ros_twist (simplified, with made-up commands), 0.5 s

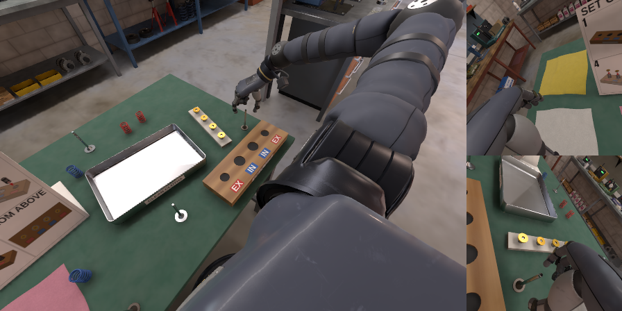R 416 -508 87, 0 0 -100, 71 71 0, 38, tips 15 11 124, 15 84 125, 6 44 74, -10 40 66, -22 39 59. L 370 560 241, 0 0 -100, -82 -57 0, 96, tips 15 12 123, 21 -106 124, 4 -106 125, -13 -107 122, -28 -104 102. Base. Head -50 55. Camera 97 -55 574, 37 -44 -82, -77 -64 0

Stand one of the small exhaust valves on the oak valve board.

right_twist: {linear: {x: -0.013, y: 0.014, z: 0.001}, angular: {x: -0.02, y: 0.00, z: 0.00}}
right_gripper: {position: 0.013}
right_thumb: {thumb_x: 0.000, thumb_y: 0.027, thumb_z: 0.000}
right_index: {index_x: 0.000, index_y: -0.020, index_z: 0.000}
right_middle: {middle_x: 0.000, middle_y: 0.000, middle_z: 0.000}
right_ring: {ring_x: 0.000, ring_y: 0.000, ring_z: 0.000}
right_little: {little_x: 0.000, little_y: 0.000, little_z: 0.000}
left_twist: {linear: {x: 0.000, y: 0.000, z: 0.000}, angular: {x: 0.00, y: 0.00, z: 0.00}}
left_gripper: {position: 0.096}
left_thumb: {thumb_x: 0.000, thumb_y: 0.000, thumb_z: 0.000}
left_index: {index_x: 0.000, index_y: 0.000, index_z: 0.000}
left_middle: {middle_x: 0.000, middle_y: 0.000, middle_z: 0.000}
left_ring: {ring_x: 0.000, ring_y: 0.000, ring_z: 0.000}
left_little: {little_x: 0.000, little_y: 0.000, little_z: 0.000}
cmd_vel: {linear: {x: 0.000, y: 0.000}, angular: {z: 0.000}}
head: {pan: 0.00, tilt: 0.00}
